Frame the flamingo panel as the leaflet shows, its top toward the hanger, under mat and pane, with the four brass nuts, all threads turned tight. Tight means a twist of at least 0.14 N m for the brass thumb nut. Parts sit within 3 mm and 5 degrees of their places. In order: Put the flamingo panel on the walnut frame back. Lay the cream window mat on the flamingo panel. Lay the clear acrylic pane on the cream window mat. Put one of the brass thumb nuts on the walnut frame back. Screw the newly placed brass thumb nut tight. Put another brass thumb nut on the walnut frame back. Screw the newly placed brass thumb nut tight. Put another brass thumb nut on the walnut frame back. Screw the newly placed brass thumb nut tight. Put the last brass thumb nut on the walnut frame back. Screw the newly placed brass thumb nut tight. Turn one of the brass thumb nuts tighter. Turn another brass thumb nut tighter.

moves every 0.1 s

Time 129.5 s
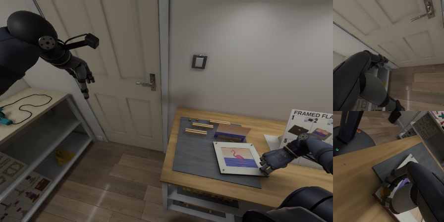C542 R626660317500600500401500483014t515531624i524560625m506559625r490540563l479540557e629586257 L426561353500600500529500404096t515512623i521394624m504394625r487393622l472396602e385550276

R500500500500551500500t502512497i499493498r500500497
R500499499500552499500i499494498r500500497l500500498e492512450
R500499499500553499500r500500497l500500498
R500500499500553500500
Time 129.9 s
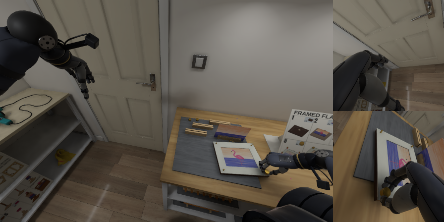C542 R627660317500600499419500558013t515531624i524560625m506559625r490540560l479540554e625592237 L426561353500600500529500404096t515512623i521394624m504394625r487393622l472396602e385550276

R499500500501552500500m500493497r500501497l500501498e480515454
R499500500500552500500e473522459
R499499500500551500500e460538468
R499500500500550499500r500501498l500501498e455542478
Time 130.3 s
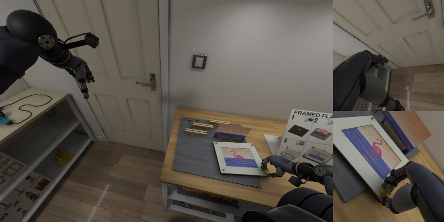C542 R627660317500600500482500598013t515531624i524560625m507559625r490541558l479541553e613602220 L426561353500600500529500404096t515512623i521394624m504394625r487393622l472396602e385550276

R498500501500551499500e454541488
R498500501500552499500
R498500501500552500500r499502499
R498500501500552500500
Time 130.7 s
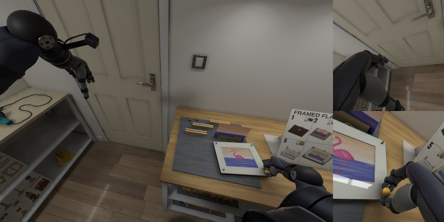C542 R627660317499600500556500583013t515531624i524560625m507559625r490542556l478542551e593619219 L426561353500600500529500404096t515512623i521394624m504394625r487393622l472396602e385550276

R498500501499552500500e455536536
R498500502499553500500e472525540
R498500502499553500500e488515541
R498499502499551500500e491512546
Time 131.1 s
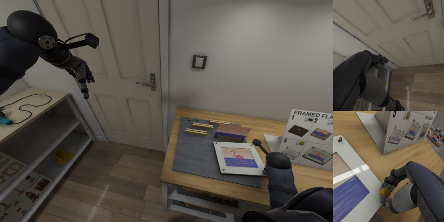C542 R627660317500600501598500519013t515531624i524559625m507559625r490543556l478542551e580631234 L426561353500600500529500404096t515512623i521394624m504394625r487393622l472396602e386550276

R498499502499535500500
Rt503513496
R498499501499502500500
R499499501499500500500
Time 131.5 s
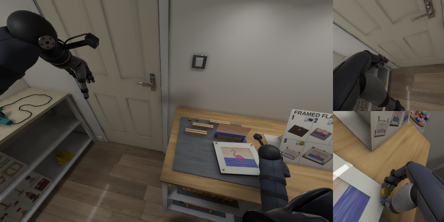C542 R626660317500600500600500498013t515531624i524560625m507560625r490543556l478542551e577633242 L426561353500600500529500404096t515512623i521394624m504394625r487393622l472396602e385550276

hold
R499499501t502511497i498495499
R499499501500498500500t501504499i499498500m500497499
R499499500500496500500t500499500i500501500m500501500
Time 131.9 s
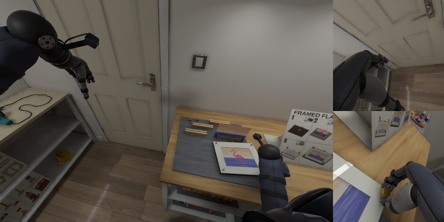C542 R626660317500600500600500499015t515531624i524560626m507560626r490543556l478542551e577633242 L426561353500600500529500404096t515512623i521394624m504394625r487393622l472396602e385550276

R499499500500488500500t500498500i501502500m500502500
R499499500500478500500t500497500i500503500m500503500
R500499500500465500500t500496500i500503500m500503500e522485463
R500499500500454500500t500495500i500506499m500508499r500498504l500499503
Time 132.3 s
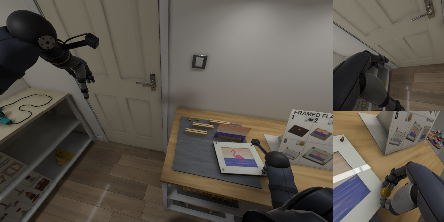C542 R626660317500600499592500539022t515527624i524564625m507564626r490543556l478542551e583630233 L426561353500600500529500404096t515512623i521394624m504394625r487393622l472396602e386550276

R500500499500449501500i500506500r500499504
R500500499500448501500m500504500r500498507l501498506e545457459
R501500499501448501500i499502500
R500500499501448501500r500500503l500500503
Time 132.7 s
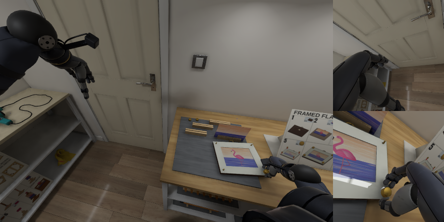C542 R626660317500600499538501592031t515524624i524569625m507570626r490540563l479539557e601612217 L426561353500600500529500404096t515512623i521394624m504394625r487393622l472396602e385550276

R501499499501452500500r500500502l500500502
R501499500501456500500r500500502e542450508
R501500500500458501500e530467516
R502500500500459501500r500500501l501500501e512496520
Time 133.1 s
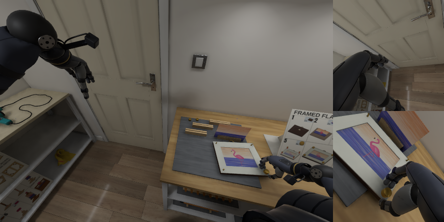C542 R626660317501600499474501596031t515524624i523570625m507570626r490541565l478539559e619591219 L426561353500600500529500404096t515512623i521394624m504394625r487393622l472396602e385550276

R501499501501458501500e500517523
R500499501501454501500
R500500500500450500500
R500500500500448500500
